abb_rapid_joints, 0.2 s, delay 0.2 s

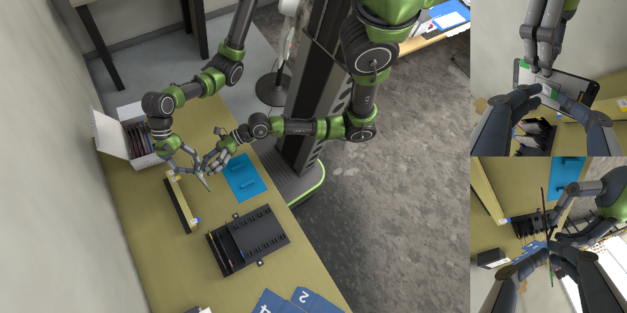R joints -20 23 95 25 -83 -138, 551 107 1049, -32 67 -67, -93 -10 35, 0, tips 0 -7 145, 12 7 147, -12 7 146. L joints -33 -22 118 -28 -36 90, 510 112 1011, 95 32 -2, 23 -74 -64, 21, tips 0 20 145, 12 -18 147, -12 -18 147. Torso joints 682. Base. Camera 673 537 1963, -25 -38 -89, -84 55 0
T_ROB_R: MoveAbsJ [-19.7,23.5,94.5,25.4,-83.1,-137.6], vmax, fine, tool0;
T_ROB_R: g_MoveTo 0.0;
T_ROB_R: Set_thumb [0.0,-7.1,144.6];
T_ROB_R: Set_index [11.5,6.5,146.6];
T_ROB_R: Set_middle [-11.5,6.7,145.8];
T_ROB_L: MoveAbsJ [-32.5,-22.2,118.2,-28.2,-35.7,89.7], vmax, fine, tool0;
T_ROB_L: g_MoveTo 21.1;
T_ROB_L: Set_thumb [0.0,19.9,145.3];
T_ROB_L: Set_index [11.5,-18.3,146.7];
T_ROB_L: Set_middle [-11.5,-18.4,146.7];
Set_torso [682.4];
Set_base [0.0,0.0,0.0];

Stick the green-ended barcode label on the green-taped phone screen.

T_ROB_R: MoveAbsJ [-19.6,23.6,94.2,26.2,-83.6,-140.4], vmax, fine, tool0;
T_ROB_R: Set_thumb [0.0,10.9,135.6];
T_ROB_R: Set_index [11.5,-11.3,137.6];
T_ROB_R: Set_middle [-11.5,-11.0,136.9];
T_ROB_L: MoveAbsJ [-32.1,-22.3,118.8,-26.0,-36.0,87.9], vmax, fine, tool0;
T_ROB_L: g_MoveTo 21.4;
T_ROB_L: Set_thumb [0.0,20.0,144.7];
T_ROB_L: Set_index [11.5,-18.4,146.7];
T_ROB_L: Set_middle [-11.5,-18.5,146.7];
Set_base [0.0,-0.2,0.0];
